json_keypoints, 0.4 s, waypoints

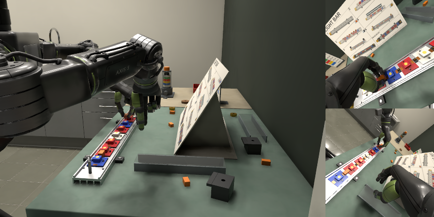R 402 -207 130, -1 -2 -100, 18 98 -2, 26, tips 15 26 124, 23 67 125, 6 68 125, -10 40 66, -21 39 60. L 390 125 57, 1 -1 -100, -94 34 -1, 9, tips 15 -33 124, 24 -57 125, 5 -56 125, -10 -43 56, -22 -41 51. Base. Camera 306 -889 368, 22 94 -28, 97 -22 0
{"right": {"points": [402.7, -203.9, 249.6, 397.8, -229.3, 130.2, 406.3, -183.8, 129.1], "thumb": [14.6, 26.3, 123.9], "index": [23.5, 67.4, 125.3], "middle": [6.3, 67.8, 125.4], "ring": [-9.9, 40.4, 66.0], "little": [-21.5, 38.6, 59.9]}, "left": {"points": [389.8, 126.2, 176.6, 377.0, 130.0, 56.4, 403.9, 120.3, 56.7], "thumb": [15.2, -33.3, 123.9], "index": [24.1, -57.5, 125.1], "middle": [5.2, -56.4, 125.5], "ring": [-10.4, -42.6, 55.6], "little": [-21.8, -41.4, 50.9]}, "base": [0.0, 0.0, 0.000]}

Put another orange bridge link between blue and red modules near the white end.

{"right": {"points": [402.8, -203.8, 249.6, 397.8, -229.2, 130.1, 406.3, -183.6, 129.1], "thumb": [14.7, 26.3, 123.9], "index": [23.9, 67.9, 125.2], "middle": [6.3, 68.2, 125.4], "little": [-21.2, 38.6, 60.0]}, "left": {"points": [395.1, 127.0, 171.1, 386.3, 129.6, 51.1, 405.0, 122.5, 51.2], "thumb": [17.1, -53.3, 116.8], "index": [22.3, -47.8, 121.3], "middle": [5.5, -46.0, 120.3], "ring": [-10.6, -42.8, 55.2], "little": [-21.4, -41.3, 50.8]}, "base": [0.1, 0.1, 0.000]}
